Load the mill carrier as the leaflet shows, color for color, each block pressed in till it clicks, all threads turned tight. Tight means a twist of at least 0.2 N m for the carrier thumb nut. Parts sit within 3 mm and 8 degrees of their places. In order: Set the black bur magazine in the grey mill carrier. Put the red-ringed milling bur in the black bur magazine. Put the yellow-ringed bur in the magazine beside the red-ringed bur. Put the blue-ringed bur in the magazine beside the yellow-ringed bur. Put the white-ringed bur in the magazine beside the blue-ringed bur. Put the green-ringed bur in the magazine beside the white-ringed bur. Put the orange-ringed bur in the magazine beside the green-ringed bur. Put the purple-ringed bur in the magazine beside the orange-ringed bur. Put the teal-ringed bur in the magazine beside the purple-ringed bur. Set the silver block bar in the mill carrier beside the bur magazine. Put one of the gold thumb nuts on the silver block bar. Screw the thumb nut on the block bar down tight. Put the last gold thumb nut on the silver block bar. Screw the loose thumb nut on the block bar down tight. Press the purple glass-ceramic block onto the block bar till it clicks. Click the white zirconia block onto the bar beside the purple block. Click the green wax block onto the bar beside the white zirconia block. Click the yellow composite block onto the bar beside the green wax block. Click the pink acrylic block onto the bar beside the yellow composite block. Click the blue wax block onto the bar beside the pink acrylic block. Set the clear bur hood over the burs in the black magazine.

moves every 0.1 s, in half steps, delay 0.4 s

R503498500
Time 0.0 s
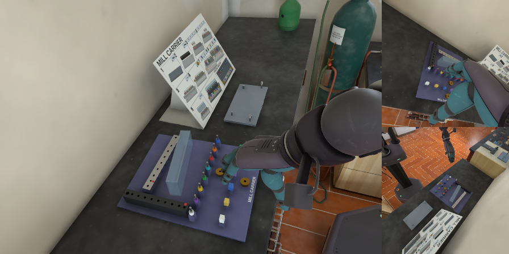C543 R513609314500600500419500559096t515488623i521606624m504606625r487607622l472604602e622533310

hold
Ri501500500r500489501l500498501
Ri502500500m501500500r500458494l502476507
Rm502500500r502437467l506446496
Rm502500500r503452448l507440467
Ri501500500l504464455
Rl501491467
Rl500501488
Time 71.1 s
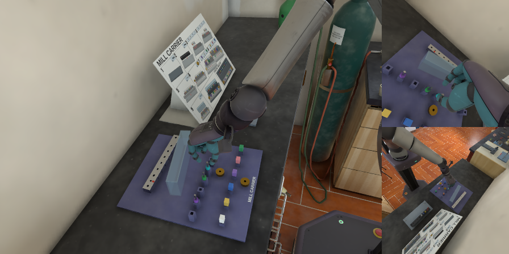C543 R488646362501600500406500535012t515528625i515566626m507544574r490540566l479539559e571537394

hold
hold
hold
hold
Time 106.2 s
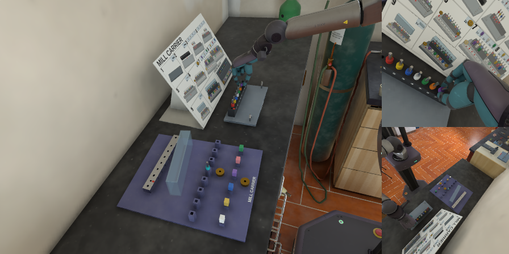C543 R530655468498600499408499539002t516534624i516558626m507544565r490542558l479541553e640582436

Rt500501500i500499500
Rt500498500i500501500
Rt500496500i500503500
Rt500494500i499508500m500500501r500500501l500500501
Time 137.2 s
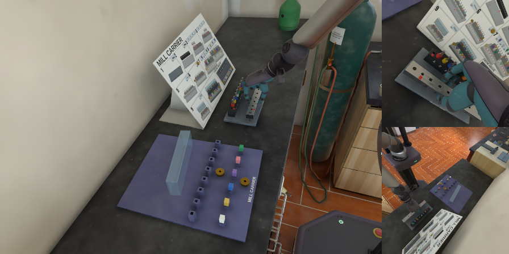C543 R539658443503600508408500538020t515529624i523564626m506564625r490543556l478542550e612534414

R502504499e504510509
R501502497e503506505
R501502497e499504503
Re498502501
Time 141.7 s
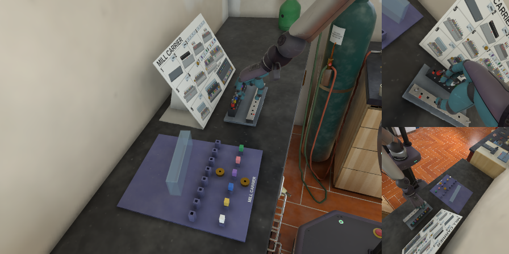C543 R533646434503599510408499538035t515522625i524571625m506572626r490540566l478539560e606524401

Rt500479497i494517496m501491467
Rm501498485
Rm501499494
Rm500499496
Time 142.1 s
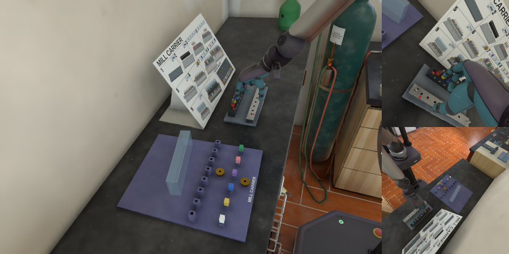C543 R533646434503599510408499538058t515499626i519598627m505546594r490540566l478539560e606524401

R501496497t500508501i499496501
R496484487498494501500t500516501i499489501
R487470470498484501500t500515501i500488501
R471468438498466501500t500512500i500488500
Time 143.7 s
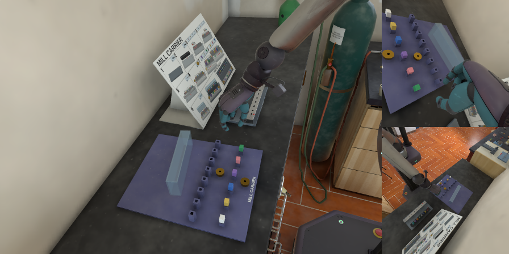C543 R511646392499600504408500461016t516525624i516569625m506543573r490540565l479539559e596529405

R470556435496462497500e428560504
R485544465497478499500
hold
hold
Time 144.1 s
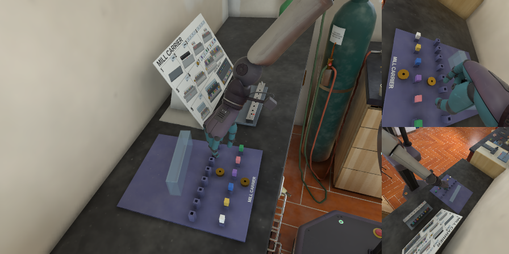C543 R501651373499600501427500431023t515521625i516574626m506544574r490540566l479539560e582538405

hold
hold
R502500499
hold
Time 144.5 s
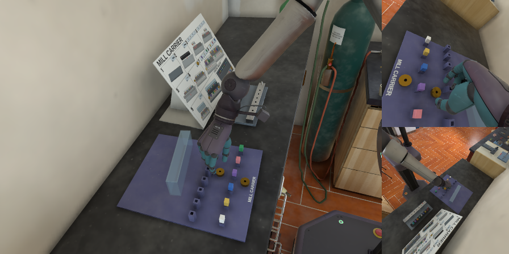C543 R499656369500600500434500425023t515520625i516574626m506544574r490540566l479539560e576543406

R503508501
R503518501
R504530503
R503536501
R503536501
R502530499
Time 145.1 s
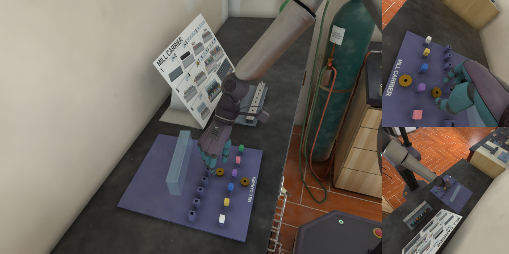C543 R499657368500600500434500425023t515520625i516574626m506544574r490540566l479539560e576544407

R503520501
hold
hold
hold
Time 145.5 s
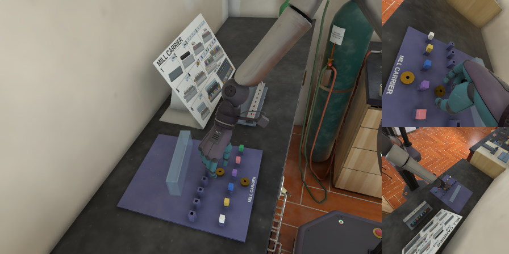C543 R499662369500600500434500425023t515520625i516574626m506544574r490540566l479539560e574548408

hold
hold
R502498499
Rt500507500i500495500
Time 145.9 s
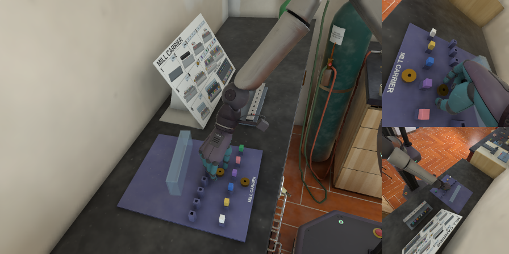C543 R499665369500600500434500425023t515520625i516574626m506544574r490540566l479539560e574549409

hold
Rt500506500i500495500
Rt500505500i500495500
Rt500505500i500495500
Rt500505500i500495500
Rt500504499i500496499
Rt501510497i501490497m500500498r500500498l500500498
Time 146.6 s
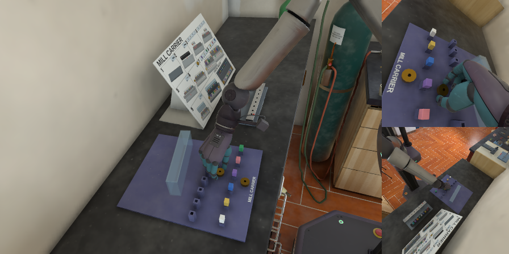C543 R499664369500600500434500425014t515527625i516569626m506544574r490540566l479539560e574549409

Rt501516494i502484494m500500497r500500497
Rt501517494i502483494m500500497r500500497l501500497
R504488504500504500500t501518494i502483495m500500497r500500497
R508466512500510500500m500500497r500500497l501501498
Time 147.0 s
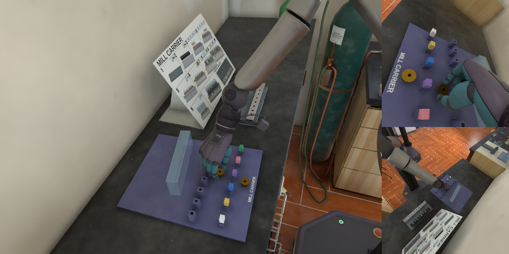C543 R499664369500600500434500425011t515529625i516566626m506544574r490540566l479539560e574549409

R521446534500526500500m500500497r500500497l500500498
R542438566500546500500m500500497r500500497l500500498
R561444599500566500500
R574454622500578500500m500500497r500501497l500501498
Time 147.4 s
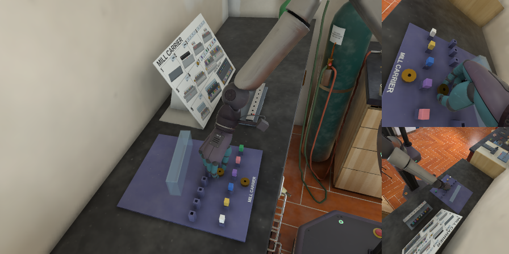C543 R499664369500600500434500425009t516530624i515565625m506544570r490540562l479539556e575548409

R580464632500584500500
R583468635500586500500m500500497l500501498
R583472635500586500500m500501498r500501499
R584472637502586499500
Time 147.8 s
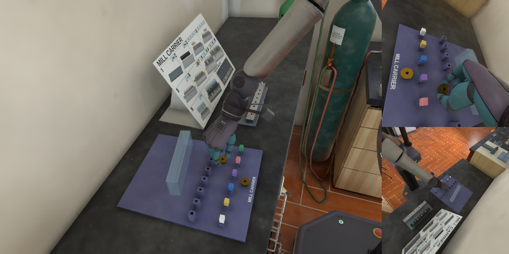C543 R505655379500600500418500443009t516530624i515565625m506544567r490540559l479540554e587538409

R583478635502586499500
R581486636502586499500t500517495i503482494r499501499l500501499
R573504620500576500500
R553526588500556500500
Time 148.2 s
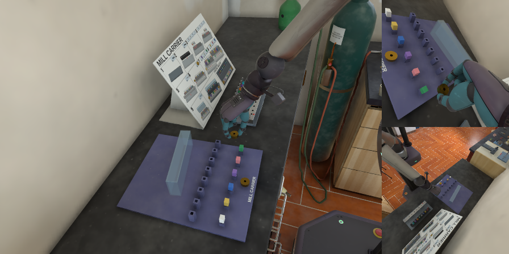C543 R517651400499600500401499485009t516531624i515565625m506545563r490541557l478541552e602530408

R535538552500534500500e507526532
R518532522e501524529
R509518509e500514518
Re499506507
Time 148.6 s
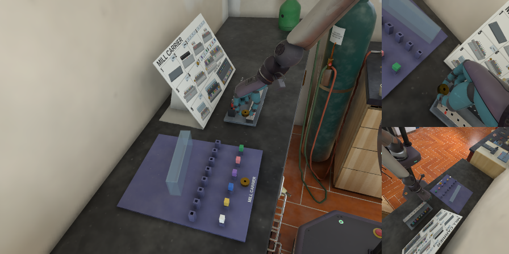C543 R529649420500600500404500529010t515530624i515565625m506545563r490542556l478542551e608527406

hold
hold
hold
R501500497
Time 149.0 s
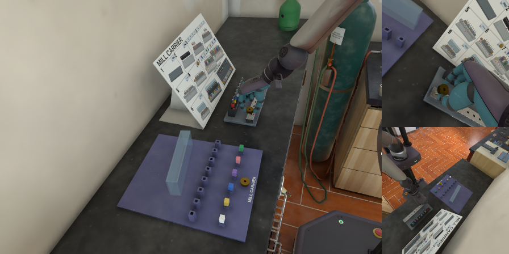C543 R532654425500600500408500539010t515530624i515565625m506545563r490542556l478542551e608530409

R502502495502500499500
R501504493
R502506495
R503506496
R504506498
R502506499
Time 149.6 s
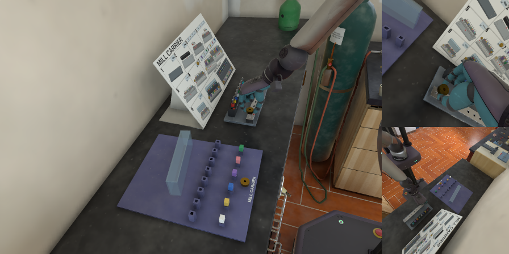C543 R532654424500600500408500539010t515530624i515565625m506545563r490542556l478542551e608530409

hold
R502506499
R502506499
R502510499
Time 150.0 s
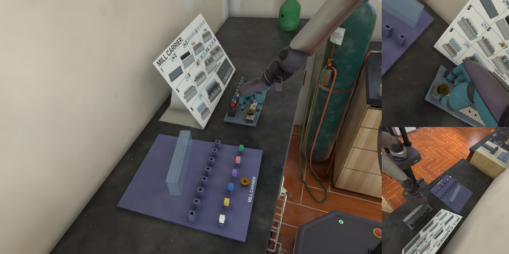C543 R532655424500600501408500539010t515530624i515565625m506545563r490542556l478542551e608531410

R502510499
R502510499
hold
hold
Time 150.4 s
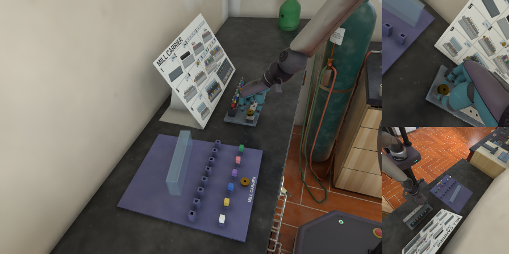C543 R532656424500600501408500539010t515530624i515565625m506545563r490542556l478542551e608532411

hold
Rt501514496i502486496
Rt501505499i501495499
Rt500499500i500501500
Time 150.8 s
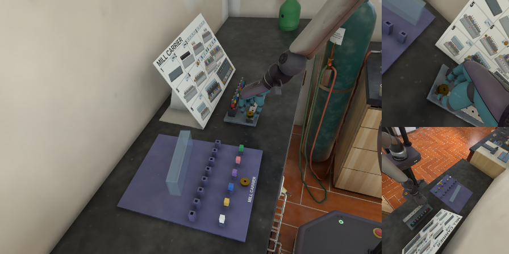C543 R532658424500600501408500539010t515530624i515565625m506545563r490542556l478542551e608533413

R502500499t500497500i500503500
Rt500495500i500504500
Rt500492500i500507500m500499504r500498503l500499501
Rt500494500i500505500m500500506r500498506l501498505
Rt500497500i500502500m500500506r500498506l500498504
Rm500500506r500500503l501499506
R509498496m500499505r500500502
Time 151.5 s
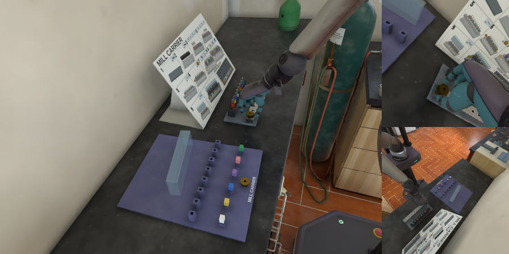C543 R532658424500600501408500539016t515526624i515569625m506545563r490542556l478542551e607533413

R520500495r500500502l501500503
R528500502r500500502
R532500511m500500501r500500502l500500501
R534500514498500501500r500500502
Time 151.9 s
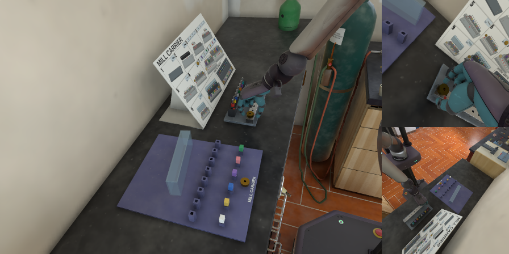C543 R532658424500600501408500539022t515521624i515573625m506544572r490540562l478539557e608533413

R538500510i500496500
R539500498i500494499
R534500483e535502507
R523500470500500500500i501495499e522502504
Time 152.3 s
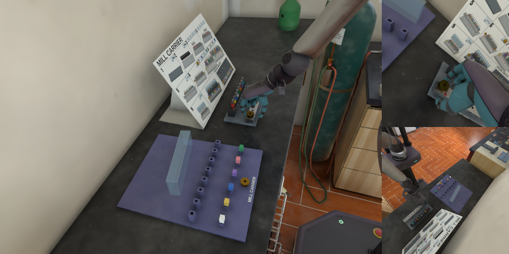C543 R535658424500600501408500539024t515521624i515576626m506543574r490540565l479539559e612533414

R512500461i501495500
R498500456i501495500
R482500455
R471500465i501501500
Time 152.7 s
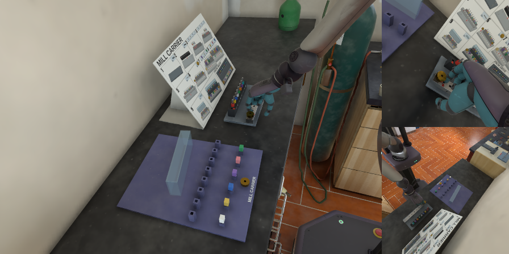C543 R541658425500600500408500539023t515521624i514574625m506543574r490540566l478539559e617534415

R463502480i501505501
R463502498i500507501
R467500514i500509501
R477500529i499510501
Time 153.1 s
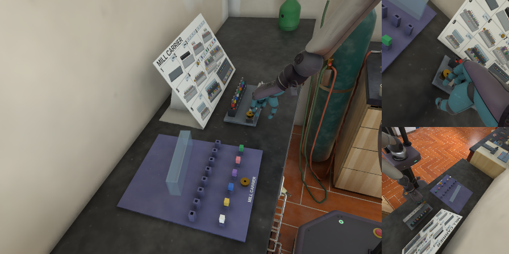C543 R541658419499600500408499540018t515521624i515565624m506543574r490540566l478539559e616533414

R488500539i498510501
R504500543i498508501
R520498544i498506501
R531498531i498500500
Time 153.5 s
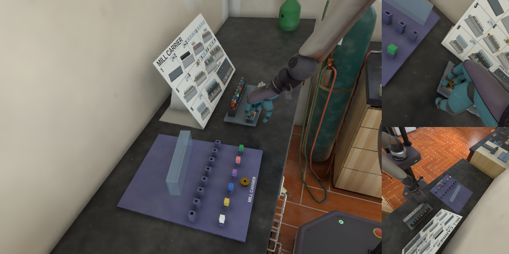C543 R536658418500600500408500539019t515521624i517568625m506543574r490540566l478539559e611533414

R537498515i499497500
R534500496i499495499
R530500485i500495499
R521500471i501495500
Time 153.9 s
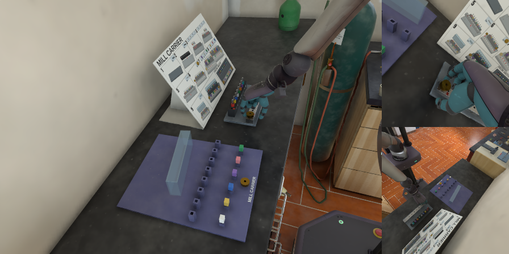C543 R536659424500600500408500539025t515521624i515579626m506543574r490540566l478539559e613534414

R513500462i502495500
R496500457i502495500
R483500457
R470500463i502499500e472502498
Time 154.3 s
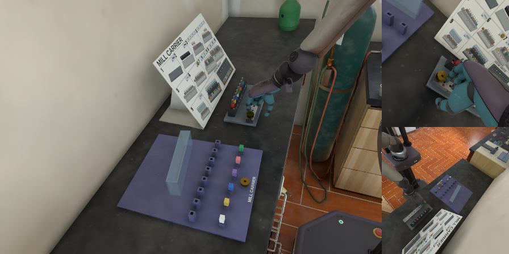C543 R541658425500600500408500539024t515521624i513576625m506543574r490540566l478539559e617534415

R463500480i501503500
R463500498i500505501
R467500514i499507501
R479500529i499508501
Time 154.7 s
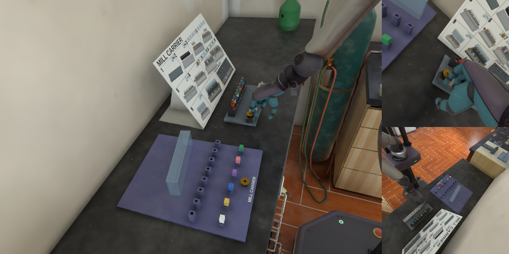C543 R541658419500600500408500540019t515521624i515567625m506543574r490540566l478539559e615533414

R490500538i499508501
R504498543i498507501
R518498545i498505500
R529498532i498500500
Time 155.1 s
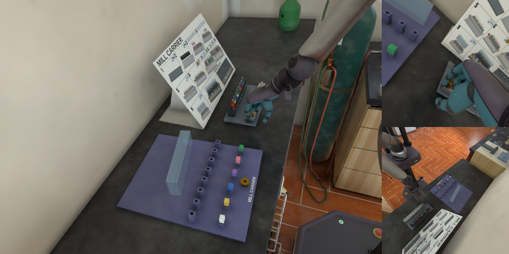C543 R536659418500600500408500539020t515521624i516568625m506543574r490540566l478539559e611534414

R538500517i499496499
R537500497i499496499
R532500484i500495499
R521500471i500495500
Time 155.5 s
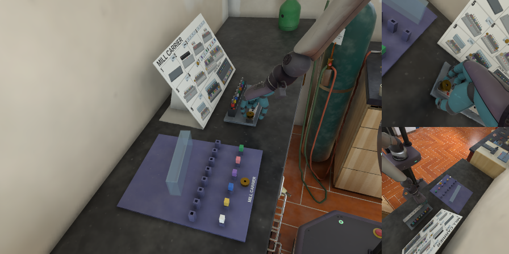C543 R536659424500600500408500539025t515521624i515578626m506543574r490540566l478539559e613534415

R511498463i501495500
R496500457i501494500
R482500455i501495500
R470500462i501499500
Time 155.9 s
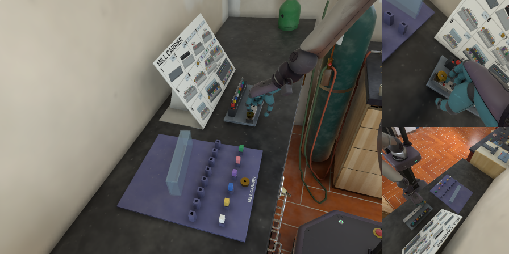C543 R541659425500600500408500539024t515521624i514576625m506543574r490540566l478539559e618534415

R462500479i500504501
R463500498i500507501
R468500516i500509501
R477500529i500510501
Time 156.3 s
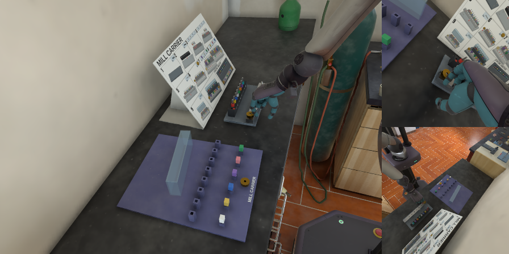C543 R541659419499600500408499540018t515521624i515565624m506543574r490540566l478539559e616534415

R488500539i499510501
R504500545i498508501
R518498545i498505501
R529498532i498500500
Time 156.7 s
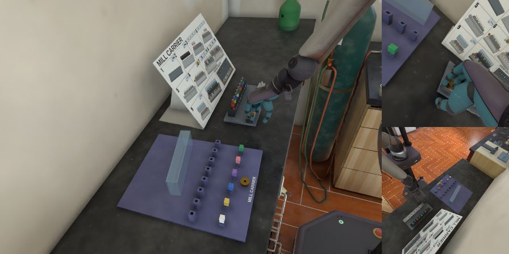C543 R536659418500600500408500538019t515521624i516568625m506543574r490540566l478539559e611534414

R537498515i499497499
R534498496i499496499
R532500484i500495499e533504508
R521500471i500495500
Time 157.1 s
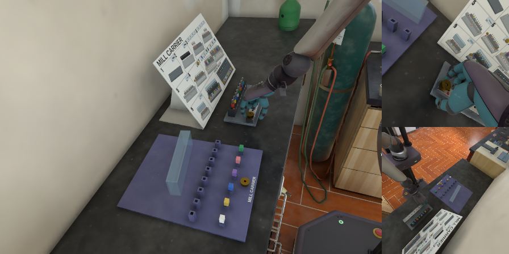C543 R536659424500600500408500539025t515521624i515579626m506543574r490540566l478539559e613534415

R513500462i501494500
R496500457i501493500
R482500455i501495500
R468500462i501499500
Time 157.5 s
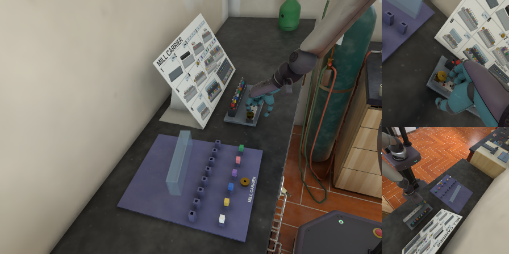C543 R541659425500600500408500539024t515521624i513577625m506543574r490540566l478539559e618534416

R462502479i501504500
R463502498i500507501
R468500516i500509501
R477500529i499510501
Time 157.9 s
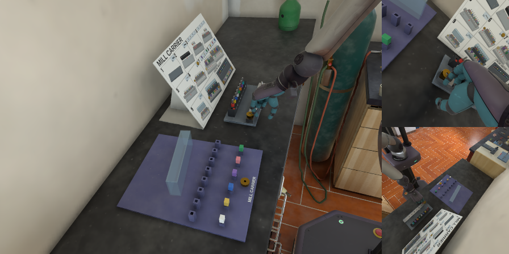C543 R541659419500600500408500540018t515521624i515566625m506543574r490540566l478539559e616534415

R486500538i499509501
R486498538i498509501
R484498535
R483498520i498500500
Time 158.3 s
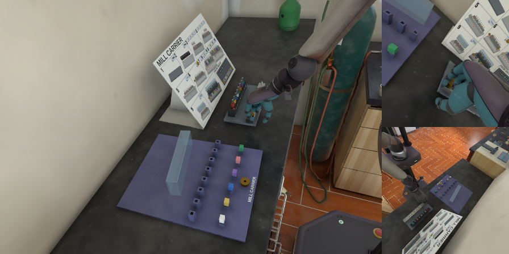C543 R536659418500600500408500539019t515521624i517567625m506543574r490540566l478539559e611534415

Ri499497500
Ri500496500
Ri501496500
hold
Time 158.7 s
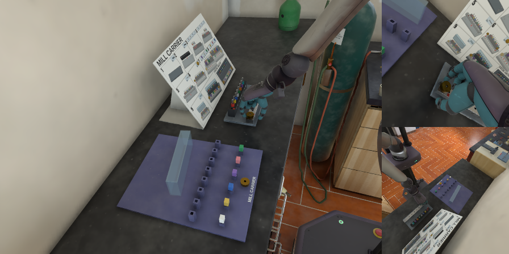C543 R533659424500600500408500539024t515521624i515577626m506543574r490540566l478539559e609535415

hold
R512498496
R521498494
R532498502
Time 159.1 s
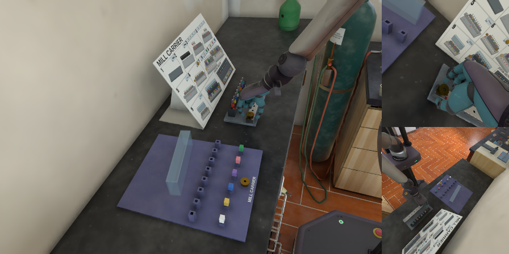C543 R532659424500600500408500539022t515521624i515573626m506543574r490540566l478539559e608534414

R535498512
R536498513
R538500508i500496499
R537500493i500494499
R531500482
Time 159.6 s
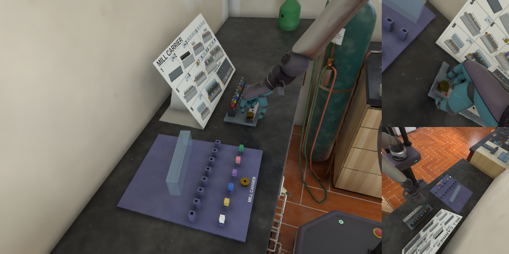C543 R535659424500600500408500539024t515521624i515576626m506543574r490540566l478539559e612534415

R522500469i500494499
R510500462i501494499e509502500
R496500457e496502500
R482500455i501497500
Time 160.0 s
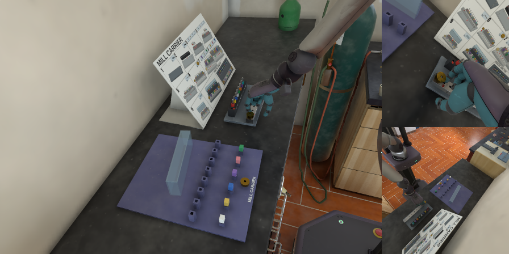C543 R540659425500600500408500539023t515521624i514575626m506543574r490540566l478539559e617534416

R470500466i501501501
R462500481i500505501
R462500501i500507502
R468500516i500509502
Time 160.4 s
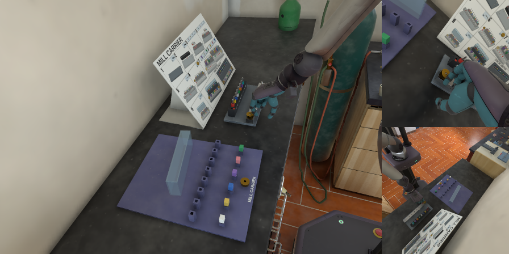C543 R541659420500600500408500540018t515521624i515566624m506543574r490540566l478539559e618534415

R478500531i499510502
R490500538i498510501
R504498545i498510500
R521498546i498507500
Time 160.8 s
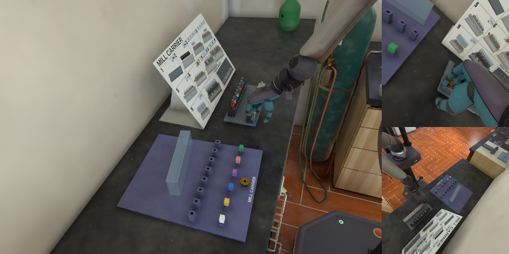C543 R536659418500600500408500539019t515521624i517566625m506543574r490540566l478539559e612534415

R531498531i498500499
R535498516i499498500
R530500510i499496500
R519500511i500496500
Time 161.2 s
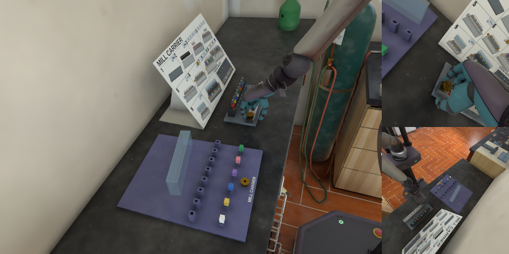C543 R535659424500600500408500539025t515521624i515579626m506543574r490540566l478539559e612535415

R496500511i501496500
R473498504i501496500
R457498490
R451498478500494500500
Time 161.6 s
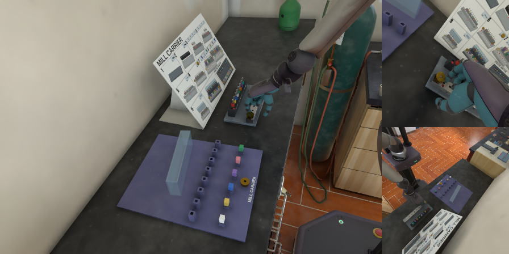C543 R540659426500600500408500539024t515521624i514576626m506543574r490540566l478539559e617535416

R460498478500466500500
R477498485500434500500
R493498495500408500500
R502498499500396500500e534544541
